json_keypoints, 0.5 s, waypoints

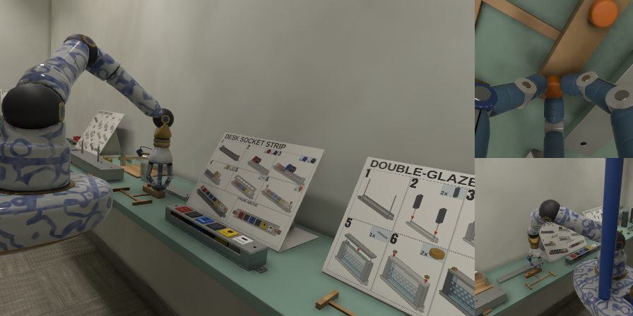R 434 280 42, 0 0 -100, 98 20 0, 11, tips 0 -15 146, 13 7 146, -10 6 146. Base. Camera 92 -790 338, 53 84 -15, 85 -52 10
{"arm": {"points": [433.2, 280.0, 161.6, 418.4, 277.1, 41.6, 449.0, 283.5, 41.7], "thumb": [0.0, -15.0, 145.6], "index": [12.5, 7.2, 146.1], "middle": [-9.8, 5.8, 145.9]}, "base": [0.0, 0.0, 0.000]}

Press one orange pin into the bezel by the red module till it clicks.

{"arm": {"points": [433.2, 280.4, 195.7, 423.9, 278.6, 75.6, 443.5, 282.6, 75.7], "thumb": [0.0, -1.1, 139.0], "index": [-6.3, -4.1, 134.1], "middle": [6.6, -3.9, 134.9]}, "base": [0.2, 0.2, 0.000]}
